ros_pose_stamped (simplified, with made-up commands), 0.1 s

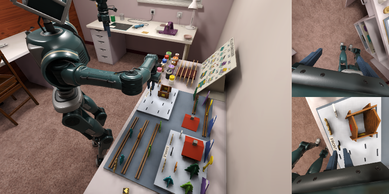R 483 -208 973, 0 0 -100, 65 -76 0, 19. L 338 244 1201, 0 0 -100, 0 -100 0, 110. Base. Camera 161 -849 1601, 29 64 -71, 91 -41 0
right_pose: {position: {x: 0.4827, y: -0.2084, z: 0.9725}, orientation: {x: 0.938, y: 0.347, z: -0.001, w: 0.002}}
right_gripper: {position: 0.0187}
left_pose: {position: {x: 0.3382, y: 0.2440, z: 1.2008}, orientation: {x: 1.000, y: 0.000, z: 0.000, w: 0.000}}
left_gripper: {position: 0.1100}
base: {forward: 0.0000, left: 0.0000, turn_left: 0.000}

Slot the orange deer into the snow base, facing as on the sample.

right_pose: {position: {x: 0.4668, y: -0.2296, z: 0.9870}, orientation: {x: 0.973, y: 0.229, z: 0.000, w: 0.002}}
left_pose: {position: {x: 0.3382, y: 0.2436, z: 1.2009}, orientation: {x: 1.000, y: 0.000, z: 0.000, w: 0.000}}
base: {forward: -0.0001, left: -0.0001, turn_left: 0.000}
